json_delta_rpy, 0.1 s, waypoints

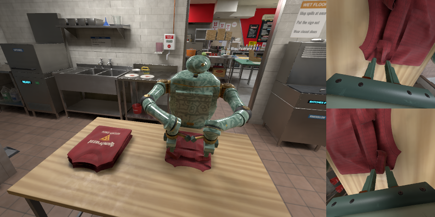R 567 -97 894, -30 1 -95, 95 0 -30, 27. L 565 93 893, -29 1 -96, -96 0 29, 26. Base. Camera 1235 -29 1467, -88 -17 -43, -19 98 2

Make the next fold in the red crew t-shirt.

{"right": {"position": {"x": -51.0, "y": 0.1, "z": 10.0}, "rotation": {"roll": 0.4, "pitch": -4.5, "yaw": 0.0}, "grip": 0.18}, "left": {"position": {"x": -51.0, "y": 0.1, "z": 10.0}, "rotation": {"roll": 0.0, "pitch": -4.2, "yaw": 0.0}, "grip": 0.17}, "base": {"forward": 0.1, "left": 0.0, "turn_left": 0.0}}
